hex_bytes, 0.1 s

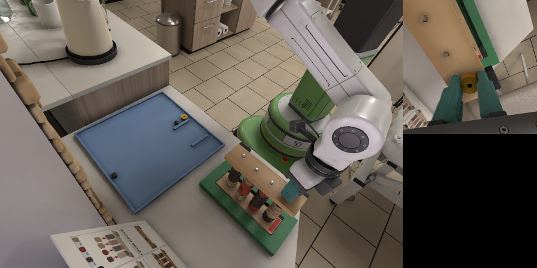R 261 450 220, 0 100 -1, 88 0 48, 24. Base. Camera 1366, 8 77 64, 99 -11 0

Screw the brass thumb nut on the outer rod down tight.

7FF8007F5802805AA8DC9800800800
